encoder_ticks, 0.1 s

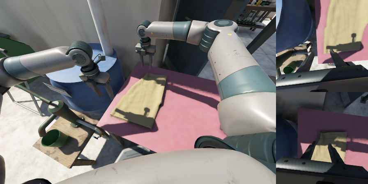R joints 97 29 -101 81 -88 88 -92, 707 -208 126, 2 -12 -99, -60 -80 8, 55. L joints 86 34 -81 124 93 -93 63, 470 100 138, -4 -8 -100, -45 -89 9, 70. Torso joints 658. Base. Head -12 52. Camera 130 -16 576, 60 -13 -79, -21 -98 0
3156,2374,900,2964,1046,3053,1000,55,3026,2437,1129,3462,3109,988,2769,70,658,0,0,2048,1910,2640

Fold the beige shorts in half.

3147,2384,900,2963,1050,3048,1082,55,3029,2429,1130,3439,3109,978,2651,70,658,0,0,2048,1911,2640
